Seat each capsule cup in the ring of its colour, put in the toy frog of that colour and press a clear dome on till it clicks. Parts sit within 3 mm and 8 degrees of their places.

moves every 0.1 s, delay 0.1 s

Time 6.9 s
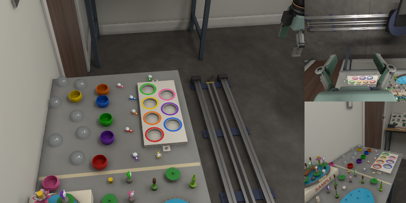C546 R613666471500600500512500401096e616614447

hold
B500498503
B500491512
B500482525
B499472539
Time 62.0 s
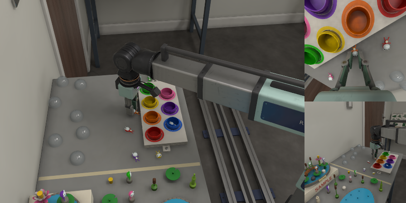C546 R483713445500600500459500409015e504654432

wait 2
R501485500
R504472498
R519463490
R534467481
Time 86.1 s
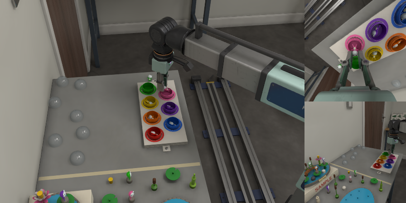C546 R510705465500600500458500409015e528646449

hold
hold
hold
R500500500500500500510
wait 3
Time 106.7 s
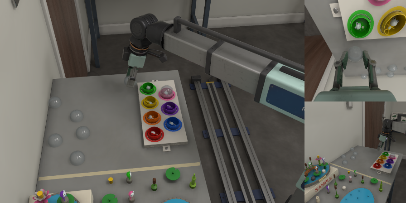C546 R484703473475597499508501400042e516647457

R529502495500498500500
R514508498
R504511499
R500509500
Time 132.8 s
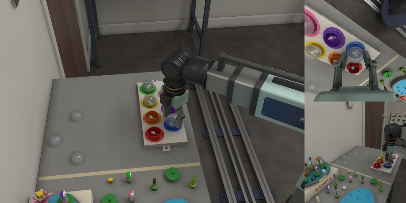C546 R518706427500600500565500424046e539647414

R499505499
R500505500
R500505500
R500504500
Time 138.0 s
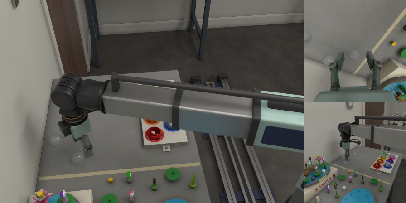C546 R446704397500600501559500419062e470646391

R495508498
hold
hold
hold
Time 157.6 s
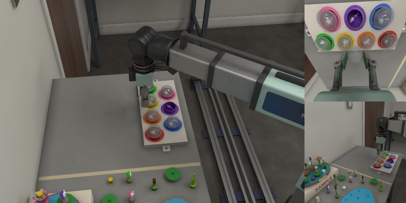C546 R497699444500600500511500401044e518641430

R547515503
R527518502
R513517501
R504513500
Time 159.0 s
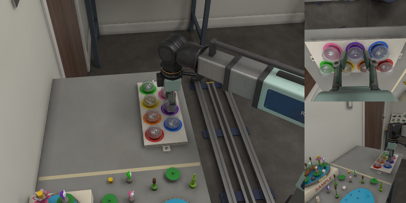C546 R516706445500600500511500401047e536648430

R500507500500500500509
hold
hold
R500498500
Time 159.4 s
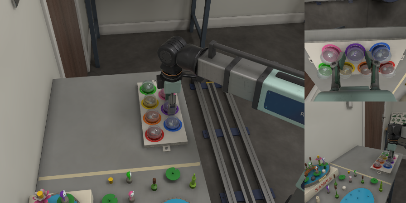C546 R516708446500600500511500401056e536650430

R500488500
R499478500
R499476500
R499483500500500500460
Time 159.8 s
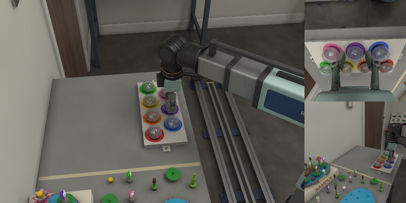C546 R516705446500600500511500401056e536647430

R500490500500500500460
R500495500500500500460
R500498500500500500460
R500500500500500500479
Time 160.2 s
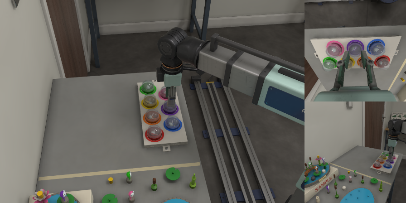C546 R516701446500600500511500401021e536643430

hold
R500502500
R500507500
R500512500
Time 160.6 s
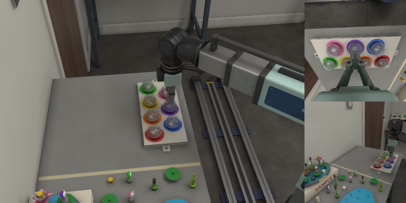C546 R516701446500600500511500401000e536643430

R500511500
hold
hold
R500499500
R500490500500500500540
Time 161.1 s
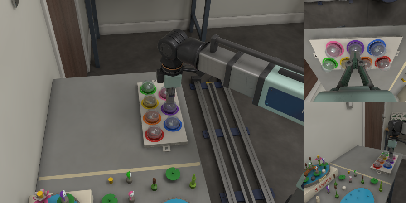C546 R516702446500600501511501401000e536644430

R499480500500500500540
R497470500500500500540
R491463499500500500540
R484458499500500500540
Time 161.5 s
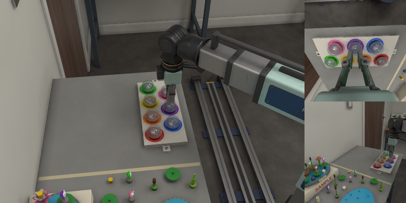C546 R516697446500600501511501401026e535640430

R478455498500500500537
R474456497
R474461497
R477468497
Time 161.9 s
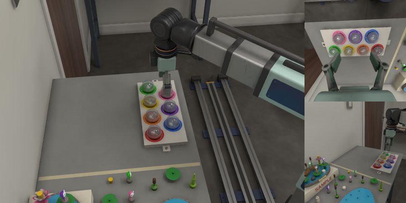C546 R510683445500600501511501401080e530628430

R485480499
hold
hold
hold
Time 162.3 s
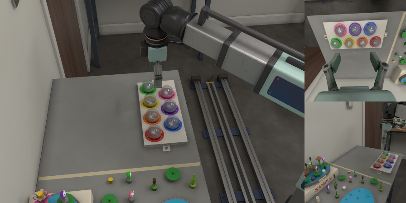C546 R504675444500600501511501401080e524621430

hold
hold
hold
hold
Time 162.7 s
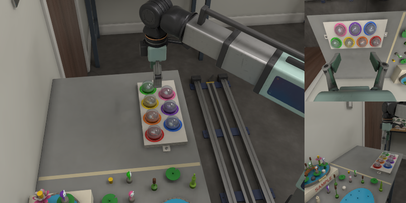C546 R504675444500600500511500401080e524621430

hold
hold
hold
hold
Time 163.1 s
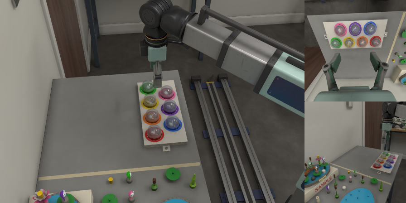C546 R504675444500600500511500401080e524621430

done
